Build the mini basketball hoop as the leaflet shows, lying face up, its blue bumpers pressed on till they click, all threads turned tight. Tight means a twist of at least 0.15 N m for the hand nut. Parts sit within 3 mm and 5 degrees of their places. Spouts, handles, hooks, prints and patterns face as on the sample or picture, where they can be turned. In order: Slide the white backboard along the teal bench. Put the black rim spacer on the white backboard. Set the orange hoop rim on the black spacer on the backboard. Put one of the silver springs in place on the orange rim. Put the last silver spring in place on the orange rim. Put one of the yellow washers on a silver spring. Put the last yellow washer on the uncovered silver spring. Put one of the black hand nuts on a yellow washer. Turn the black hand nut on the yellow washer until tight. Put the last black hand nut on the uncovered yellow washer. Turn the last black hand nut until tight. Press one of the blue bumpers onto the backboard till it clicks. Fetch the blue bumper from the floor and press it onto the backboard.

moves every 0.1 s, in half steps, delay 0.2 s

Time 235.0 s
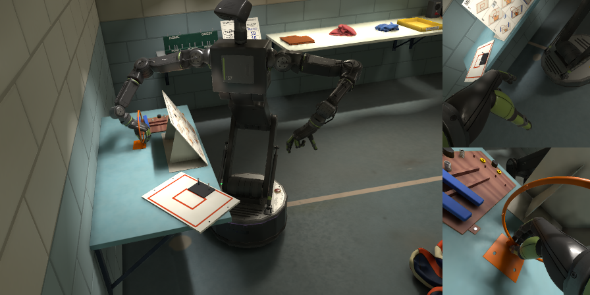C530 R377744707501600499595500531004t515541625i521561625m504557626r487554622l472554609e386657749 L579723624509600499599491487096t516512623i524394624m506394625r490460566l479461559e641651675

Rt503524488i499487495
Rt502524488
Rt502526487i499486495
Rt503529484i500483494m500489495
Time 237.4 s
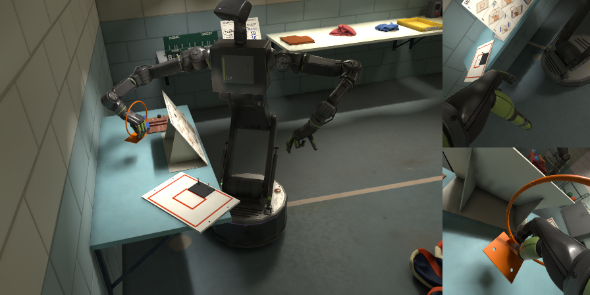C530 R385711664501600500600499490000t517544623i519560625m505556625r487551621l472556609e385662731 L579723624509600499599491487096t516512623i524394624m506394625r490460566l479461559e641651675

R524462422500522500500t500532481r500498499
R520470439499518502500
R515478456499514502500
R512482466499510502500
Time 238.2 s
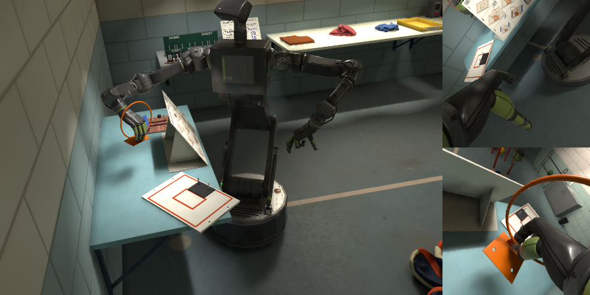C530 R393699635500600500593500462000t517543623i519560625m505556625r488551621l472556609e390664710 L579723624509600499599491487096t516512623i524394624m506394625r490460566l479461559e642651675

R540470404497528500500
R542470406497528500500t499532481r500499500e534478432
R543472407499528502500e539474431
R545474408499528502500e543472430
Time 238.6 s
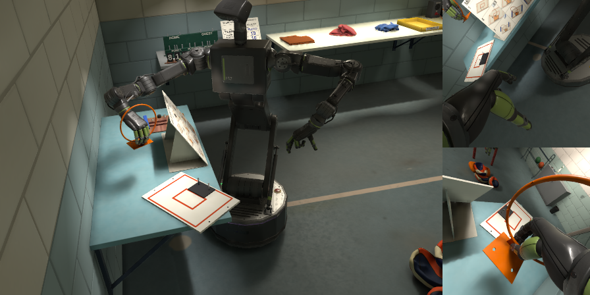C530 R401694615501600500584500446000t517543623i519560625m505556625r488551621l472556609e396663695 L579723624509600499599491487096t516512623i524394624m506394625r490460566l479461559e642651675

R545476411499528502500i501478490m500487493r501500500
R543476417497526500500
R537480435497520500500
R525486456499514502500t499531482r500498499
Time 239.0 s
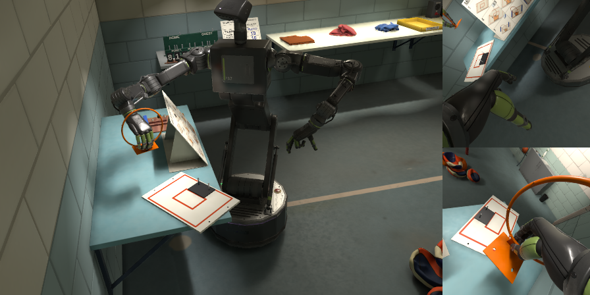C530 R410689595500600501571500430000t516543623i519560625m504556625r487552621l472556609e405657681 L579723624509600499599491487096t516512623i524394624m506394625r490460566l479461559e642651675

R510490477499508502500
hold
hold
hold
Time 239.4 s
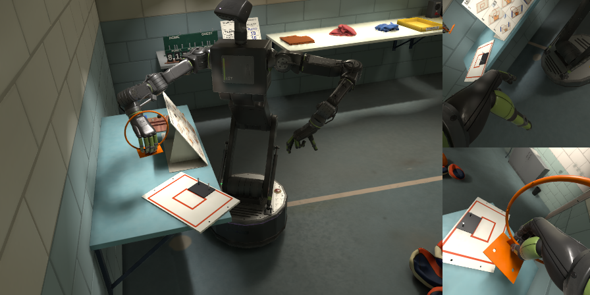C530 R416686584500600500562500422000t516543623i520560625m503556625r488552621l472556609e413652673 L580723624509600499599491487096t516512623i524394624m506394625r490460566l479461559e642651675

hold
hold
R499496504
Rt498531482
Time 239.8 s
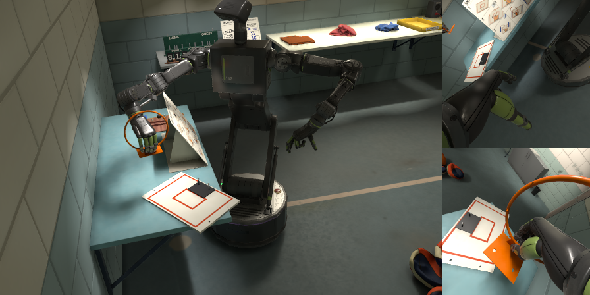C530 R416686584500600500563500422000t516543623i520560625m503555625r488552621l472556609e413653673 L580723624509600499599491487096t516512623i524394624m506394625r490460566l479461559e642651675

hold
hold
B500503497
B501510487
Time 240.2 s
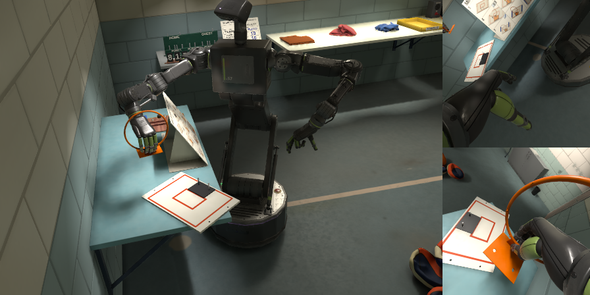C530 R416686584500600500563500422000t516543623i520560625m503556625r488552621l472556609e413653673 L580723624509600499599491487096t516512623i524394624m506394625r490460566l479461559e642651675

B503521473
B505533459
B506543447
Rt497531482 B507550438
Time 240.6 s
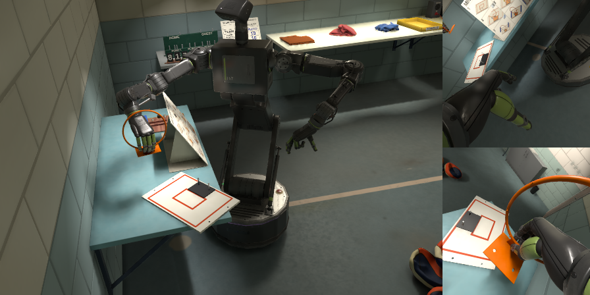C530 R413687588501600500558500419000t516543623i520560625m503556625r488552621l472556609e417653677 L578722619509600498598490482096t516512623i524394624m506394625r490460566l479461559e645651663

B508554432
R500496504 B509556429
B509556428
B509554431
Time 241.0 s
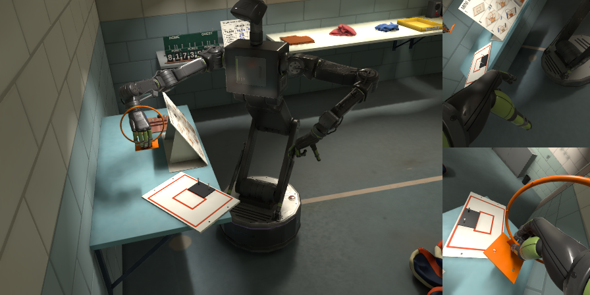C530 R409686600500600500542500409000t515543623i520560625m503556625r488553621l472556609e429653688 L577723599508600497593491464096t516512623i524394624m506394625r490460566l479461559e650651628

B508550437
B506543446
B505535456
B503524469
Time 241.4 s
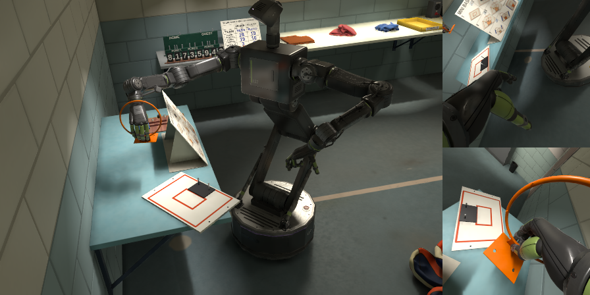C530 R406686612500600500525500403000t515543623i520560625m503556625r488553621l472556609e439653694 L572723580508600496585491448096t516512623i524394624m506394625r490460566l479461559e649651602

B501513484
Rt497530483
hold
hold
